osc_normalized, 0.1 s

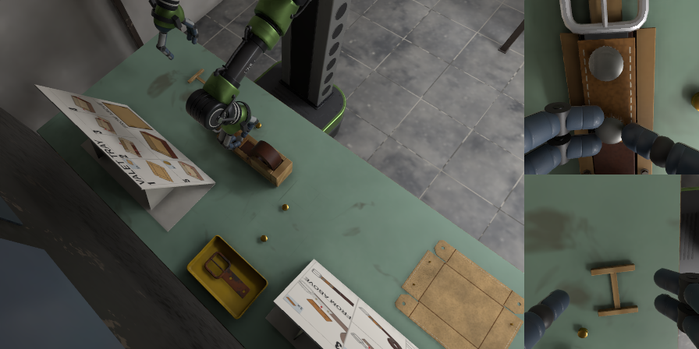R 427 -80 128, -2 0 -100, -100 -2 2, 69, tips 0 -43 145, 12 42 146, -12 42 146. L 502 242 34, 3 -1 -100, -99 11 -3, 13, tips 0 16 129, 12 -14 131, -12 -14 131. Base. Camera 757 660 903, -23 -31 -92, -70 71 -6

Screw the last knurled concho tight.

[0.000, 0.000, 0.000, 0.000, 0.000, 0.000, -0.10, 0.000, 0.000, 0.000, 0.000, 0.000, 0.000, 0.000, 0.000, 0.000, 0.000, 0.000, 0.000, 0.000, 0.001, -0.344, 1.00, 0.000, 0.000, 0.000, 0.000, 0.000, 0.000, 0.000, 0.000, 0.000, 0.000, 0.000, 0.000]
